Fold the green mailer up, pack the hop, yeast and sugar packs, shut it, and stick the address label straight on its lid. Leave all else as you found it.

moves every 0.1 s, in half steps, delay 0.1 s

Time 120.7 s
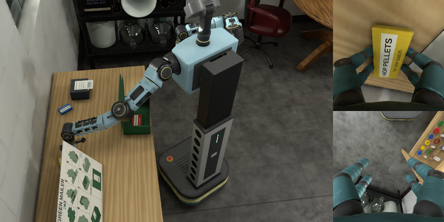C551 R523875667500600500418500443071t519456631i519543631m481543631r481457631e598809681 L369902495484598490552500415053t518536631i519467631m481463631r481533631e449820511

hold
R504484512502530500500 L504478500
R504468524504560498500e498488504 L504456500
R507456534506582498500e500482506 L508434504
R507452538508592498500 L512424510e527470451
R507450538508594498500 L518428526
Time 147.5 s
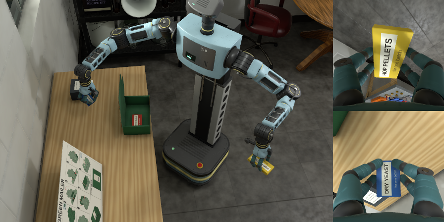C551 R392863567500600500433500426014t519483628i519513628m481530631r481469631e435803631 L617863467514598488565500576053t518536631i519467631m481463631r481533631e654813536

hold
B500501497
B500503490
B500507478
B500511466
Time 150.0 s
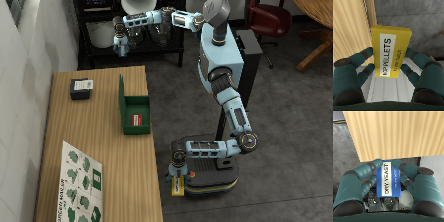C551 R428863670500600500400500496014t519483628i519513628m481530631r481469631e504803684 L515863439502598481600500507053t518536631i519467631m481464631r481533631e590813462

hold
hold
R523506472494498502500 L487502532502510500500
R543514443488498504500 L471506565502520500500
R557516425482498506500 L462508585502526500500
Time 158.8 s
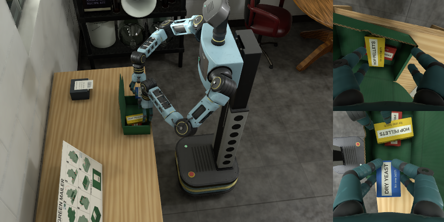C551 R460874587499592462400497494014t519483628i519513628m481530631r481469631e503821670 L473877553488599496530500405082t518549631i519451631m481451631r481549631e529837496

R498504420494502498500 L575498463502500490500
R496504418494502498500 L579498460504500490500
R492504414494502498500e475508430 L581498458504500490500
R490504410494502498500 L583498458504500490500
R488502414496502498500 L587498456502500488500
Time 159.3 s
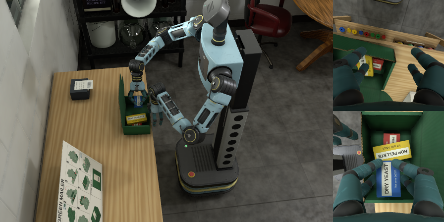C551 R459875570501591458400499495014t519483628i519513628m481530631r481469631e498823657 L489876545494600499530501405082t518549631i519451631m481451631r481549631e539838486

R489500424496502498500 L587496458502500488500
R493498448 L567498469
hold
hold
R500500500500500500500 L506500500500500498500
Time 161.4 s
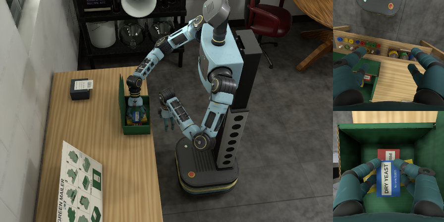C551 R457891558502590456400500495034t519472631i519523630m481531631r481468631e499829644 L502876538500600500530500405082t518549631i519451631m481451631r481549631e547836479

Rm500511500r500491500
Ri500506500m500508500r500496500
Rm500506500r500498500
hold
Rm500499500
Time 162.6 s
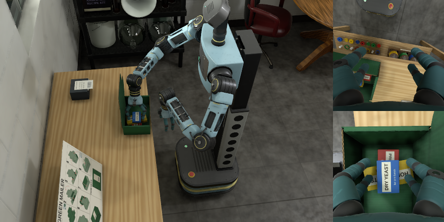C551 R457885558502590456400500495065t519460631i519540631m481541631r481459631e498827646 L502876538500600500530500405082t518549631i519451631m481451631r481549631e547836479

R506426514502472512500t500504500i500494500m500493500r500507500
R510446524506454520500t500503500i500497500m500496500r500503500
R515466534509434528500t500503500i500495500m500495500r500505500
R519478540511422532500t500502500i500499500m500498500r500502500
R521482544511414534500t500503499i500494499m500494499r500506499
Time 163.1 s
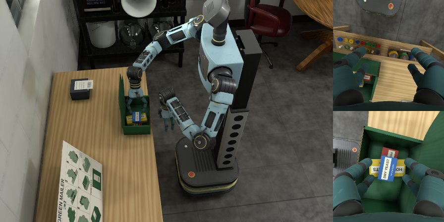C551 R459875562502592461408487464057t519463631i519536631m481536631r481464631e495822651 L502876538500600500530500405082t518549631i519451631m481451631r481549631e547836479

R521484544511410536500t500503500i500498500m500498500r500502500
R521484544511408534500t500504500i500494500m500495500r500505500
R521486544511408534500t499500500i500499500m500499500r500500501
R521486544513408532500t500504499i500494499m500494499r500506499e493470528
R521486544513406530500t500501500i500499500m500499500r500501500
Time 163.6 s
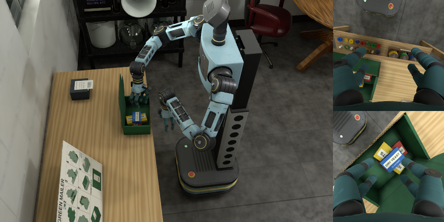C551 R463872571501595469453474416048t519467631i519531631m481531631r481468631e494817658 L502876538500600500530500405082t518549631i519451631m481451631r481549631e547836479

R521486544513406528500t500504499i500494499m500494499r500506499
R521486544512406524500t500503500i500500501m500499500r500501500
R521486546512406524500t500503500i500495500m500495500r500505500
R521486544512404522500t500502501i500500501m500500501r500501501
R521484544512404520500t500502500i500495499m500496500r500504500
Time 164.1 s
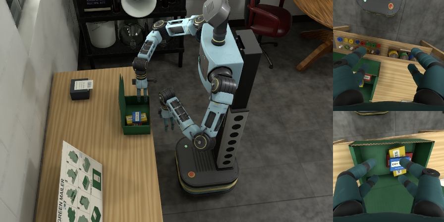C551 R467869580501598478519479404039t519471631i519527631m481527631r481473631e494812664 L502876538500600500530500405082t518549631i519451631m481451631r481549631e547836479

R521484544512404518500t500503500i500499500m500499500r500501500
R521484544514404516500i500494499m500495499r500505499
R521486544514404514500t500503500i500499500m500499500r500501500e498470520
R521486544514404512500i500496500m500496500r500504500
R521486544512402512500t500503501i500500501m500499501r500501501
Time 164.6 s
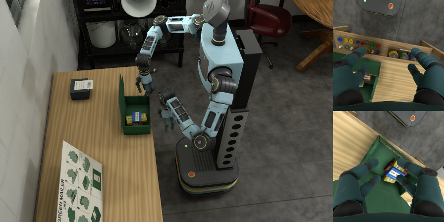C551 R471866589501599488576492436032t519475631i519523631m481524630r481476631e494806668 L502876538500600500530500405082t518549631i519451631m481451631r481549631e547836479

R521486544512402510500t500502500i500496500m500497500r500504500
R521486544514402508500t500503500i500499500m500498500r500502500
R521486544514402506500t500503499i500495499m500495499r500505499
R521486542514408504500t499500500i500499500m500500501r500501500
R515490530510432502500t500501500i500501500r500499500
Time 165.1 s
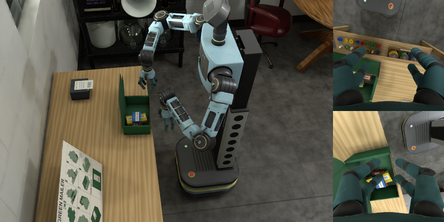C551 R475864598500600497600500498024t519479631i519519631m481520631r481481631e495802673 L502876538500600500530500405082t518549631i519451631m481451631r481549631e547836479

Rm500501500
hold
R504498502
hold
hold
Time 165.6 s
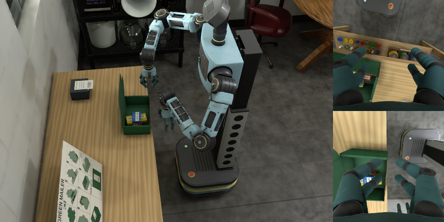C551 R476863600500600500599500514026t519479631i519521631m481521631r481479631e495801674 L502876538500600500530500405082t518549631i519451631m481451631r481549631e547836479

B500503495
B501511482
B502520468
B503523465
B502516475
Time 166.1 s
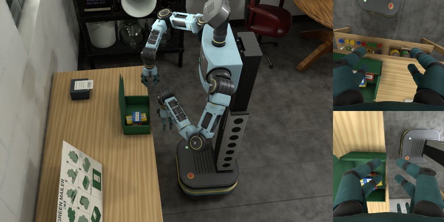C551 R478863601500600500600500506026t519479631i519521631m481521631r481479631e503801673 L499876537500600500523500403082t518549631i519451631m481451631r481549631e540836474

hold
hold
hold
hold
hold
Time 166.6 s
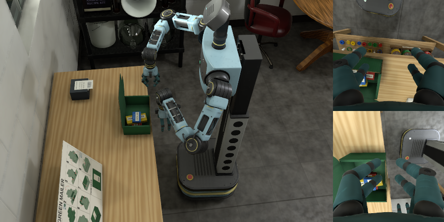C551 R478863602500600500600500505026t519479631i519521631m481521631r481479631e505801673 L498875538500600500521500402082t518549631i519451631m481451631r481549631e538836474

hold
hold
hold
hold
R474480508498500496500 L484484496504518498500t500498500i500503500m500503500r500497500
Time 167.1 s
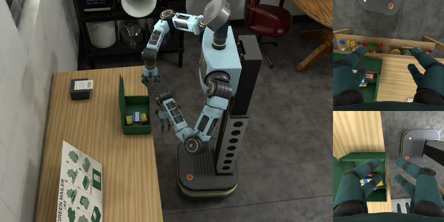C551 R478863601500600500600500505026t519479631i519521631m481521631r481479631e504801673 L498876537500600500521500402082t518549631i519451631m481451631r481549631e538836473

R446462515498500494500 L464470489508538498500t500494500i500509500m500509500r500492500
R428450519498500492500 L448458483510552498500i500505500m500505500r500495500e458458479
R428452519498502494500 L442454481512558498500t500497500i500504500m500504500r500496500e452450479
R432454517496502496500 L444452483510558498500t500493500i500509500m500509500r500491500
R432456517496502498500 L446452485510556500500t500498500i500503500m500503500r500497500
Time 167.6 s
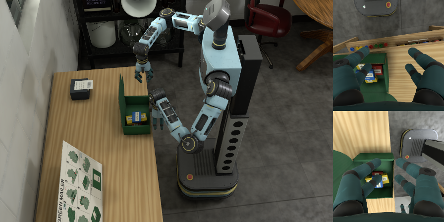C551 R466855604505600498600495504026t519479631i519521631m481521631r481479631e503798671 L489869535503600506489506401068t518543631i519459631m481459631r481542631e531829470

R428454515494502498500 L446450485508556502500t500494500i500508500m500508500r500492500
R424454509494502500500 L444450485506556504500t500498500i500503500m500503500r500498500e460462499
R424458503492502502500 L442452487506556504500t500494499i500508499m500508499r500492499e458462501
R424460499492500504500 L442452489504554504500t500498500i500503500m500503500r500497500e458462505
R416460490488498506500 L444454489504554506500t500494500i500508499m500508499r500492499e458454503
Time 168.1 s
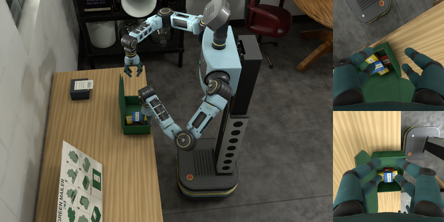C551 R450847606505600493600495504026t519479631i519521631m481521631r481479631e499795667 L477859532505599509452510413053t518536631i519467631m481467631r481534631e523822470

R408458484486498508500 L444454491504554508500t500498500i500502500m500502500r500498500e460452503
R424466483488498508500 L442456491504552508500t500494500i500508499m500508499r500492499
R450478489492498506500 L438456491502552508500t500498500i500502500m500502500r500498500
R476488492 L438458493502552508500t500495499i500507499m500507499r500493499
L438460495502550510500t500499500i500502500m500501500r500498500
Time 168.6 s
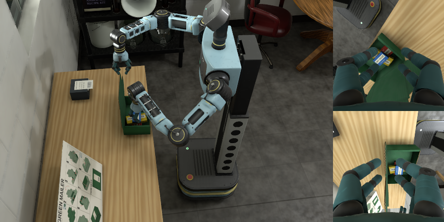C551 R436841604502599487600499505026t519479631i519521631m481521631r481479631e495792660 L464850530504599510423509436041t518530631i519473630m481473630r481527630e515814472

L436462497502550510500t500495499i500507499m500507499r500493499
L432466497502550512500t500496501i500501501m500502501r500498501
L428468499504550512500m500501501
L426472499504550512500t500496501i500502501m500502501r500498501
L424474499504550510500t500495500
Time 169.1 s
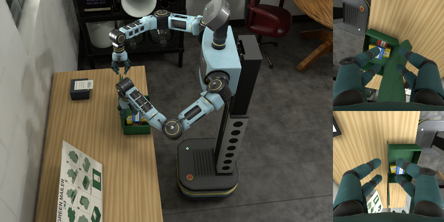C551 R436841604501599486600499505026t519479631i519521631m481521631r481479631e495792659 L450844530501599512406505467032t518525631i519477631m481477631r481523631e508808478

L428476501504546510500t500497499i500505499m500505499r500495499
L448482501502532508500t500499500i500501500m500501500r500499500
L472488501502518506500t500499500
hold
hold
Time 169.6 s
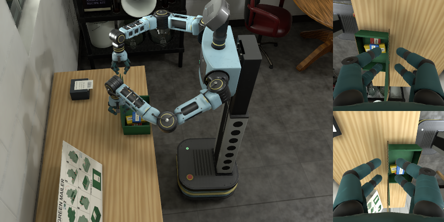C551 R436841604501599486600499505026t519479631i519521631m481521631r481479631e495792659 L440840530500599514401501488026t518521631i519479631m481480631r481521631e504804483

L502500500500500502500
L502500500
R500514502t500501500i500497500m500498500r500503500 L502516500t500498499i500503499m500503499r500497499
R498542502500498498500t500507498i500489497m500489497r500511497 L500542500500500498500t500493498i500511497m500511497r500489497
R498564500500496498500t500504500i500496500m500496500r500504500 L500562500t500496500i500504500m500504500r500496500
R500572500t500500501i500499500m500500501r500500501 L500570500i500502501r500498501
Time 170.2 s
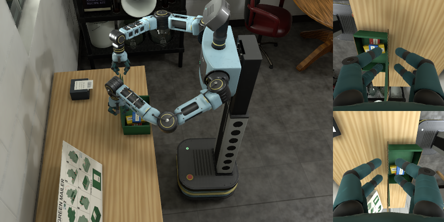C551 R436844604502599486600499506017t519483630i519516630m481516630r481484630e495794659 L440844530500599514401501488016t518517630i519485630m481485630r481516630e504806483

R502570500t500503500i500495499m500496499r500505499 L502570500t500498502i500501502m500501502r500499502
R504566500t500503501i500498501m500498501r500503501 L504566500t500497501i500503501m500503501r500497501
R504554502t500504500i500497501m500497501r500504501 L504556500t500496500i500504500m500504500r500495500
R504538502t500504500i500498501m500498501r500503501 L504538500t500494500i500505500m500505500r500495500
R504522500t500505500i500496500m500496500r500504500 L504524500t500495500i500505500m500505500r500495500
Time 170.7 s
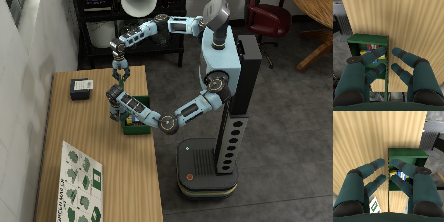C551 R435857604503599486600498507010t519486631i519513631m481513631r481487631e495800658 L440857530500599514401502488009t518513631i519488631m481488631r481512631e506811484

R504510500500502500500t500505500i500496500m500495500r500505500 L504510500500498500500t500495500i500505500m500505500r500495500
R512504498500520502500t500504500i500496500r500505500e504498510 L510504502500480502500t500495500i500505500m500505500r500495500
R526500498498552506500t500505500i500496500m500496500r500505500e511496530 L524500508500450506500i500501500m500501500r500497500
R538500493498580508500t500503500i500496500m500495500r500500499 L536500511500424508500t500494496i500510495m500510495r500491495
R546500491496598508500t500503498i500495498m500494497r500506497 L542502517500408510500t500488493i500519490m500520489r500482490
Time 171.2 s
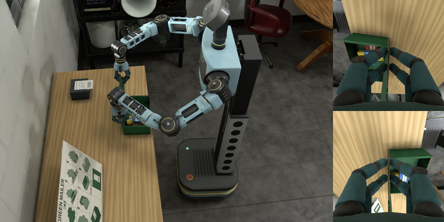C551 R437860604499599486600500492000t519492631i519509631m481509631r481492632e497800662 L441859531496599513404500474000t518508632i519492632m481491632r481507632e508814481

R548502485496604508500t500510495i500486493m500484492r500515493 L542502521502400510500t500484490i500525485m500526484r500477485
R546502481494606508500t500516491i500479488m500476486r500523487 L538502525504398510500i500522486m500525485r500478486
R542502477492608508500t500517490i500479487m500476485r500523486 L537502529506398510500i500521487m500524486r500478487
R540504473490608508500t500516491 L533502531508398510500t500485492
R533504469490608510500 L529504535510398512500
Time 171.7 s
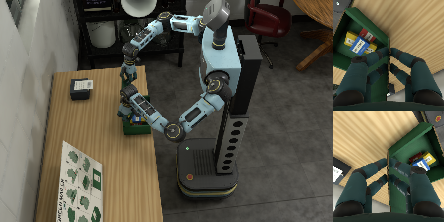C551 R445860601484598490569504428000t519493630i519506630m481507631r481494630e501802667 L449860534482598507442496419000t518507630i519494630m481493630r481506630e514820479

R529504465488608510500 L525504536510398512500
R527504463486606512500i500480488r500522487 L523506538512400514500
R527508465482602516500e494524474 L523508538514404520500
R531512469482588524500 L527514534515416528500
R536518477483568534500 L533520527511436536500
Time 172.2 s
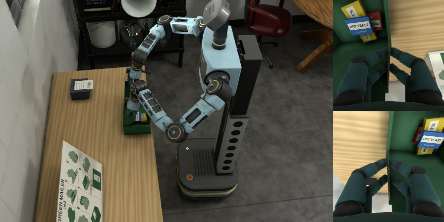C551 R451862594471596499503500400000t519493630i519506630m481507631r481494630e500807664 L453861541471596499507500400000t518507630i519494630m481493630r481506630e516827483

R540524489489538542500 L538526517507464542500
R540528499495510546500 L542530507499494546500
R540532507503488546500 L542534499491514546500
R538534511509476546500 L540536493485526546500
R534532511511474542500t500508497i500489495m500487494r500512495 L536538491483526544500
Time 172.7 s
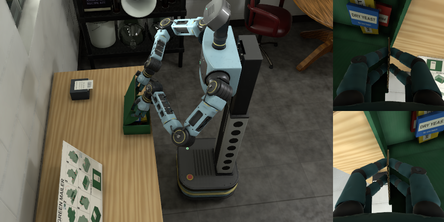C551 R458867593444583501487493401000t519493630i519506630m481507631r481494630e505812667 L460866543445583494521507402000t518507630i519494630m481493630r481506630e526832478

R528528507509480534500t500499500i500499500m500499500r500499500 L532538493485524542500
R522524506507486528500t500498500i500502500m500502500r500498500 L526532496489516534500
R516518502504490522500t500496500i500504500m500504500r500496500 L518522498494510522500
R512514502502494518500t500498499
L506506500
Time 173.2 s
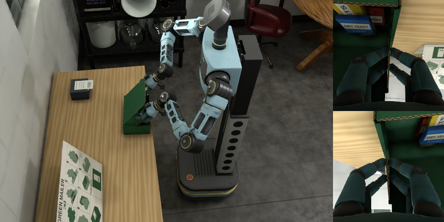C551 R462872594428569498501497400004t519488631i519509630m481510631r481490631e509816670 L464872542426568496507502400000t518507630i519494630m481493630r481506630e533833473

Rt500500499r500499499
hold
hold
hold
R518480502502498500500t500498500i500504500m500504500r500496501
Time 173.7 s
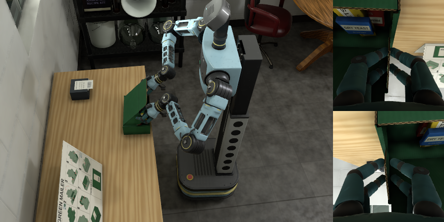C551 R462873595426567497502498400007t519487630i519511630m481512631r481489630e509816670 L464872542426567496507502400000t518507630i519494630m481493630r481506630e533833472

R534460503t500494501i500507501m500506500r500493501
R542448509504496500500t500493501i500507501m500506500
R542448517i500507500m500506500r500493500e506476524
R537454537t500497500i500505500e517468540
R529460559504502500500t500496500i500506500m500506500r500494500
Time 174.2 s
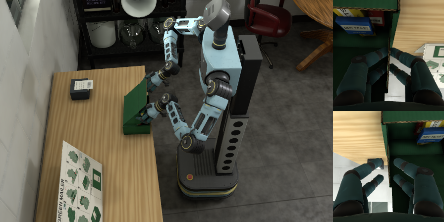C551 R469864597426567497504499400023t519480631i519519631m481520631r481480631e511813674 L464872542426567497507502400000t518507630i519494630m481493630r481506630e533832473

R521462572512516496500m500504500
R515460572518530488500t500495500i500506500m500505500r500495500
R505452556508538478500i500504500
R495442538491540470500t500495500i500506500m500506500r500494500
R480426514467542473500r500496500
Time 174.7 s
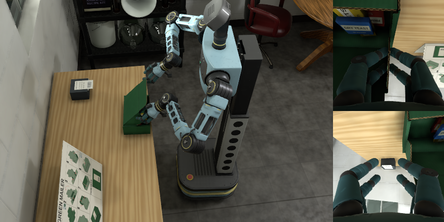C551 R472856610433574512487504401036t519473631i519526631m481526631r481474631e513807679 L465872542426567496507502400000t518507630i519494630m481493630r481506630e533833473

R470414497448544481500t500495500i500505500m500506500r500494500
R464406483438550487500t500496500i500504500
R460404475438556487500t500495500i500506500m500505500r500494500e486474498
R459410465442564481500t500495500i500505500m500505500r500495500e463480469
R463420453448570475500t500495500i500506500m500506500r500495500
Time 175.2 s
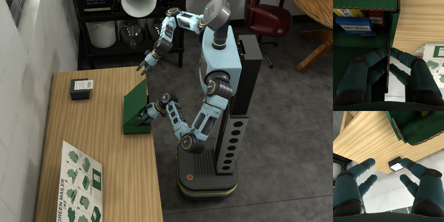C551 R465838607446584502452472417050t519466631i519533631m481533631r481467631e511802679 L465872542426567496507502400000t518507630i519494630m481493630r481506630e533833472

R469442437455574471500t500495500i500505500m500506500r500495500
R474462420461578469500t500495500i500506500m500506500r500494500
R480484406465580467500t500495500i500506500m500505500r500494500e430488393
R482498396469580467500t500495500i500506500m500505500r500494500e436470393
R486510388473576468500t500495500i500506500m500506500r500494500e446474391
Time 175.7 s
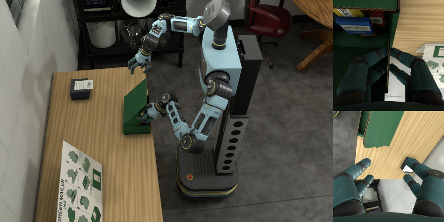C551 R459831592467594501412470464066t519459631i519541631m481541631r481459631e497801661 L465872542426567496507502400000t518507630i519494630m481493630r481506630e533833472

R488518382478566474500t500495500i500505500m500506500r500495500
R490526382484546482500t500496500i500504500m500505500r500496500
R494530392r500497500
R497526424 Lt500485493i500520489m500524485r500477486
Ri500501500
